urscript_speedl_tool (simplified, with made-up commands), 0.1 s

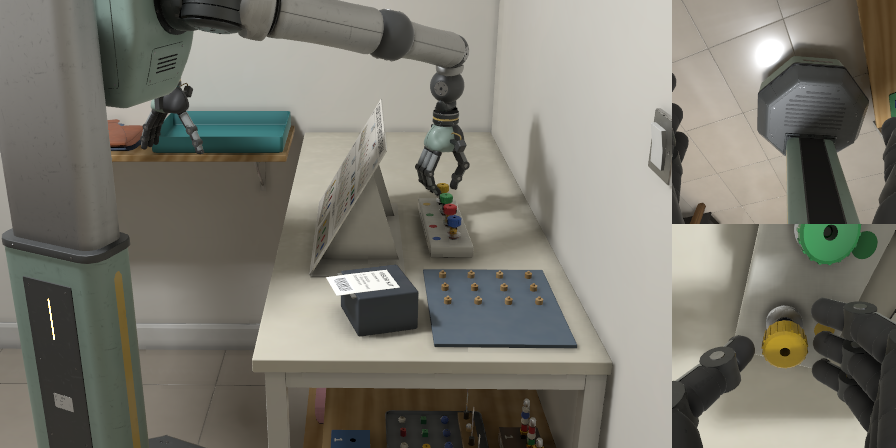R 245 643 1858, 0 100 0, -93 0 -37, 38, tips 0 -29 145, 23 26 146, 0 27 147, -23 26 147. L -408 584 2006, 0 100 0, 90 0 -44, 126, tips 0 76 145, 23 -74 147, 0 -74 147, -23 -74 147. Base. Camera 721, 0 37 93, 100 1 0

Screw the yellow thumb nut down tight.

right: speedl(in_tool([-0.003, 0.000, 0.006, -0.01, 0.00, -2.21]), a=5)
right: rq_move(179)
right: set_thumb([0.000, 0.000, 0.000])
right: set_index([0.000, 0.000, 0.000])
right: set_middle([0.000, 0.000, 0.000])
right: set_ring([0.000, 0.000, 0.000])
left: speedl(in_tool([0.000, 0.000, 0.000, 0.00, 0.00, 0.00]), a=5)
left: rq_move(0)
left: set_thumb([0.000, 0.000, 0.000])
left: set_index([0.000, 0.000, 0.000])
left: set_middle([0.000, 0.000, 0.000])
left: set_ring([0.000, 0.000, 0.000])
set_base([0.000, 0.000, 0.00])
